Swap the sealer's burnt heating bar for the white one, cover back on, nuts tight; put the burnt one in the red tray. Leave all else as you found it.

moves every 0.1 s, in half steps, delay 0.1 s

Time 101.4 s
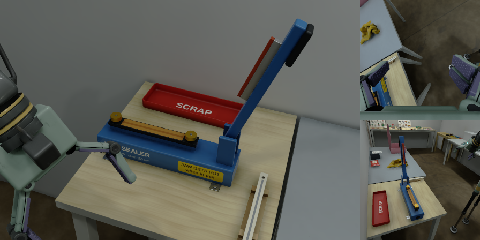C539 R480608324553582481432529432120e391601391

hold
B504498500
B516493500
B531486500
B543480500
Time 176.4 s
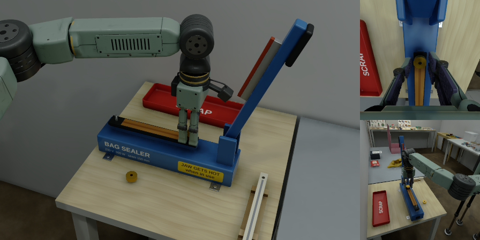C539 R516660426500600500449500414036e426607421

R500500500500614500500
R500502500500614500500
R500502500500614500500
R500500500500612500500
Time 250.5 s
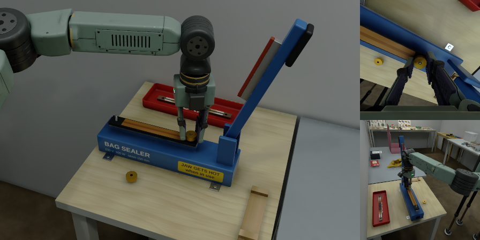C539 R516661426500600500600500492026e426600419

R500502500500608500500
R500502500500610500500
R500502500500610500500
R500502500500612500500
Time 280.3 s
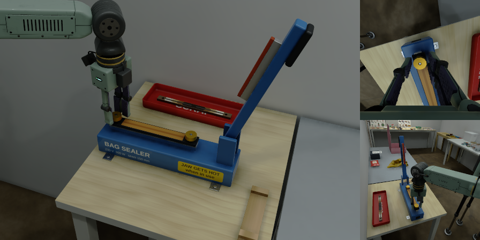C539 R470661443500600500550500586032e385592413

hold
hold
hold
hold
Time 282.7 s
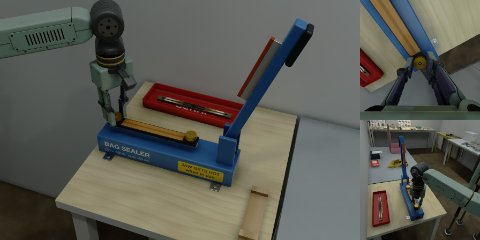C539 R470661443500600499410500456026e384613418

R497502500500614500500
R497502500500612500500
R499502502500610500500
R499502502500612500500e497490498
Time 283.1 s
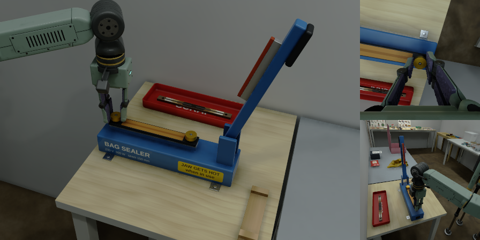C539 R470661443500600499406500535026e384615418

R499502502500614500500
R499502502500606500500
R499502502500568500500
R499502502500526500510
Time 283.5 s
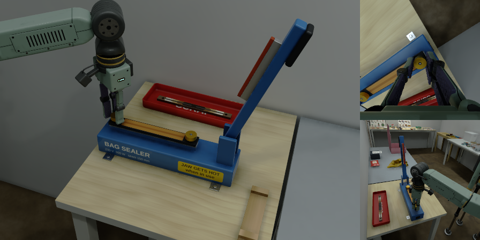C539 R470661443500600499450501587026e385614418

R499502502500506500509
hold
hold
hold
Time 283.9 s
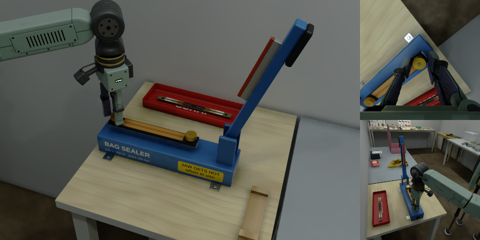C539 R470661443500600499452501588035e384614418

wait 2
R501500498500456500500
R501500498500412500500
R500498500500392500500
R500498500500390500500
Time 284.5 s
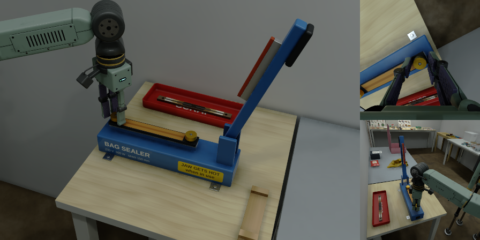C539 R470661443500600499422500562035e384612418

R500500500500388500500
R500500500500388500500
R499500502500386500500
R500500500500388500500
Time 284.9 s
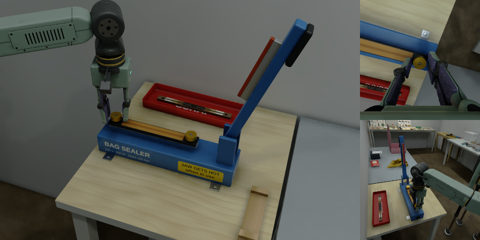C539 R470661443500600500401500487035e384609417

R500500500500388500500
R500500500500390500500
R499498502500388500500
R500500500500390500500
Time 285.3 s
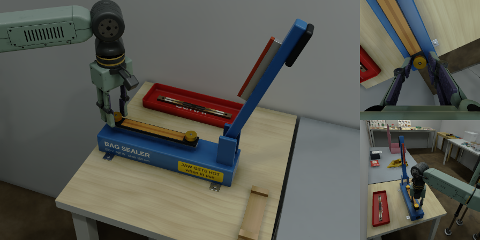C539 R470661443500600500441500419035e384605416

R500500500500390500500
R500500500500388500500
R500500500500388500500
R500500500500390500500
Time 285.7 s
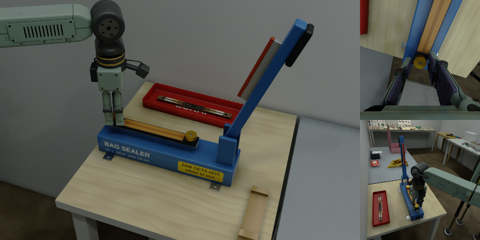C539 R470661443500600500517500401035e384600415

R500498500500388500500
R498498499500388500500
R500500500500390500500
R500500500500390500500e500494497
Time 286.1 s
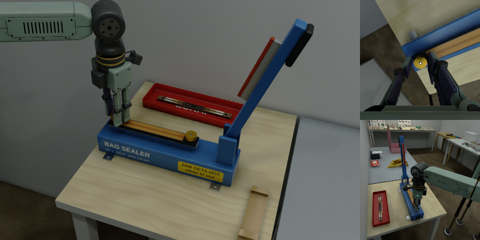C539 R470661443500600500583500445035e385594414

R502500501500388500500e499506502
R500500500500390500500
R500500500500390500500e499504502
R500498500500388500500e499506502
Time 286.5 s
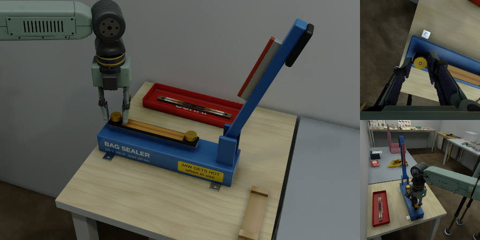C539 R470661443500600500598500521035e385594414

R500500500500388500500
R500500500500394500484e499506502
R501500498500432500500
R500502500500472500500
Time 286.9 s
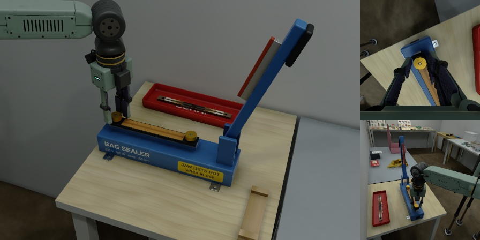C539 R470661443500600500556500583031e385596414

hold
hold
R500500500500546500490e497518505
R500500500500590500500
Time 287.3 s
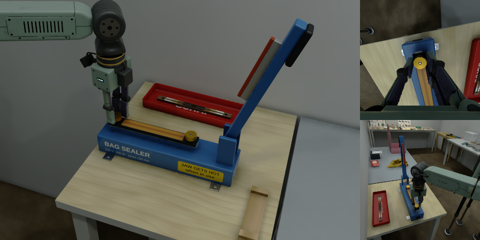C539 R470661443500600500554500584026e385597414

R500500500500608500500
R500500500500610500500
R500500500500610500500
R500500500500612500500
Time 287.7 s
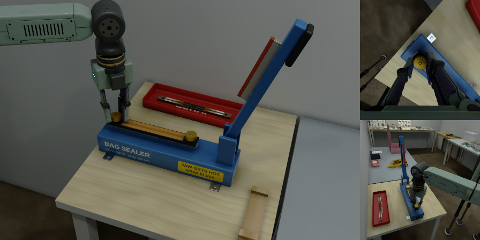C539 R470661443500600500598500522026e384602416

R498500499500612500500
R498500499500610500500
R498500499500610500500e501526506
R498500499500612500500
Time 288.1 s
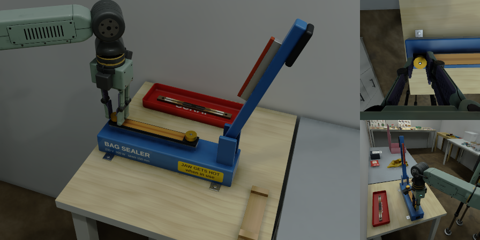C539 R470661443500600500584500445026e384606417

R498500499500612500500
R498500499500612500500
R498500499500610500500
R498500499500612500500
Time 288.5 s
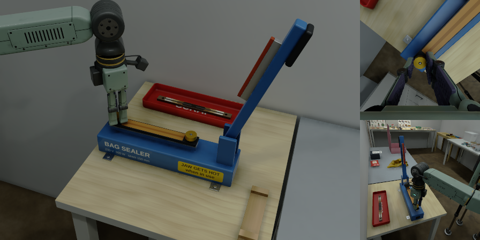C539 R470661443500600500519500402026e384610417

R498500499500612500500
R498500499500610500500
R498500499500612500500
R497500500500610500500
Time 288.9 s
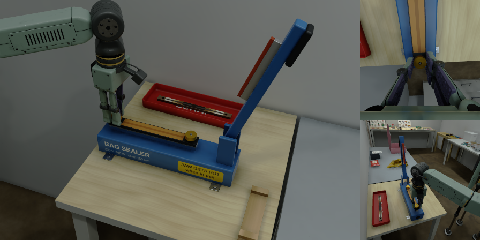C539 R470661443500600500443500418026e384613418

R497500500500612500500
R497500500500610500500e499518502
R498500499500610500500e500500500
R497500500500610500500e495484497
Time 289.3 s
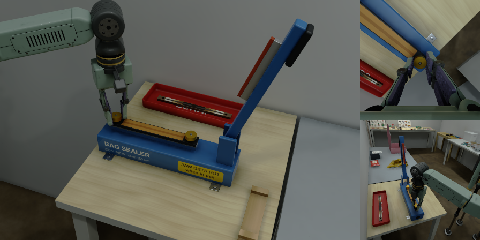C539 R470661443500600499401500484026e385615418

R497500500500612500500
R497500500500608500500
R497500500500594500500
R497500500501574498500
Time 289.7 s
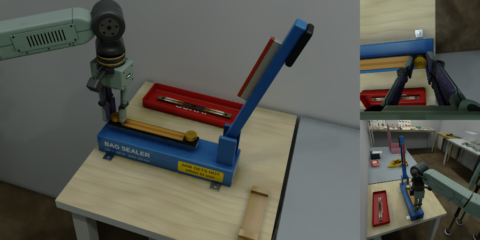C539 R470661443500600499419500559026e385614418

R497500500501554498500
R497500500500540500500
R497500500499522502500
hold
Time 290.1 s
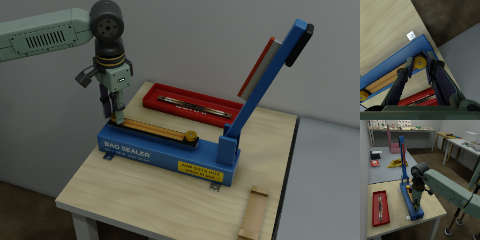C539 R470661443500600500445501583026e384615418

hold
R499500502500502500511
hold
hold
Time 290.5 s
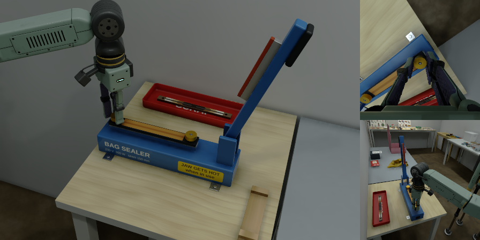C539 R470661443500600499446501584027e384615418

hold
hold
hold
hold
R500494500500500500531
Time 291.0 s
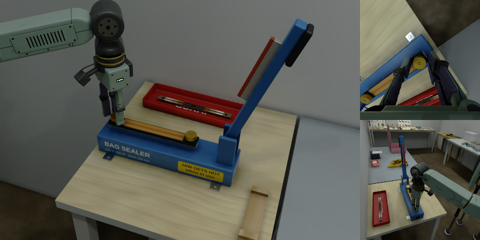C539 R470661443500600499447501585037e384615418

R500488500
R500480500
R500470497503500500500
R497458490508492496500
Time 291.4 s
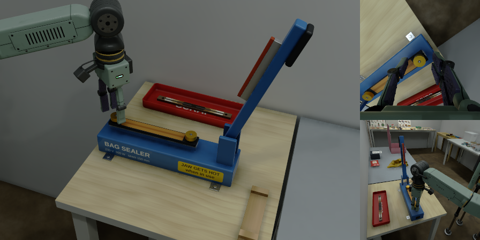C539 R470657443500600500447500585061e385613418

R489446480516484492500
R478440458520480489500
R467438435521480488500
R462446429520478485500
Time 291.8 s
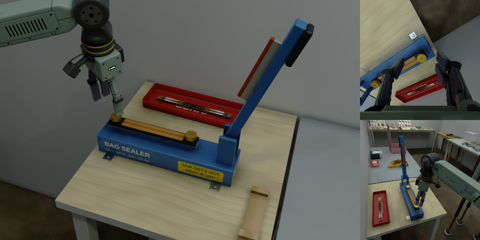C539 R466645435507599514436493576068e375606413

R464462436519478484500
R475480453519480484500
R485494470515484486500
R495500487509490491500
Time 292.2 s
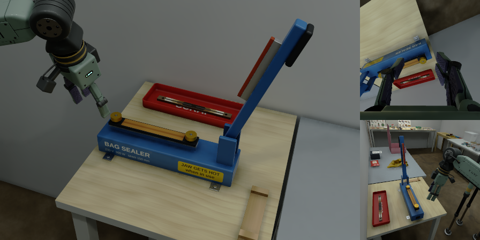C539 R460640424515594529425491565068e364604406

R498502496
hold
hold
hold
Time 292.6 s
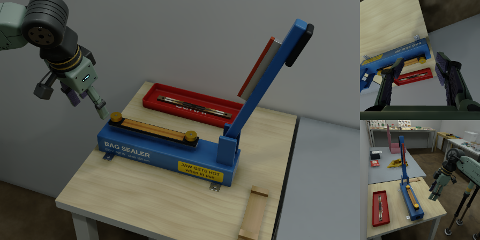C539 R460640424515594531424492564068e363605406

hold
hold
hold
hold
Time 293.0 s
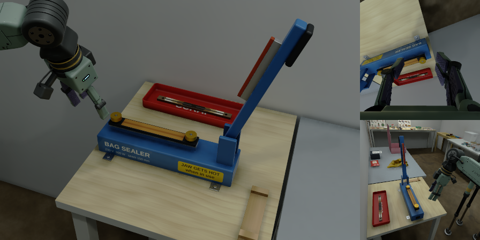C539 R460640424515594530424492564068e363605406

hold
hold
hold
hold
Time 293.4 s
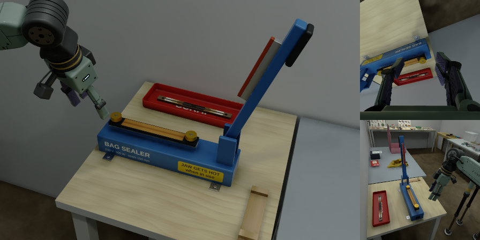C539 R460640424515594530424492564068e363605406

done
